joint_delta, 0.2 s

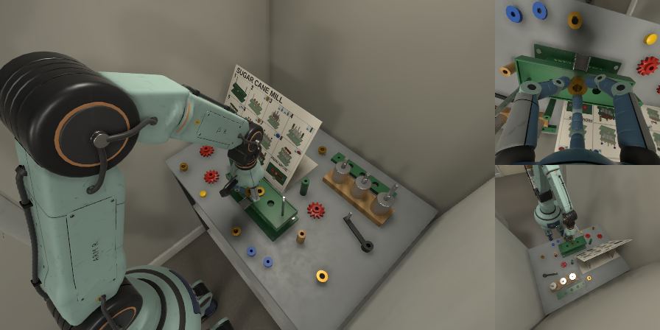R joints -11 18 120 -2 38 -59, 400 74 989, 0 -1 -100, 31 95 -1, 25, tips 0 -21 145, 18 10 145, -18 10 145. Torso joints 311. Base. Camera 193 -245 1659, 32 48 -82, 77 -63 -7

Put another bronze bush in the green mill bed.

R457543435501521551485t500514493i481489490m519490490 B500500500
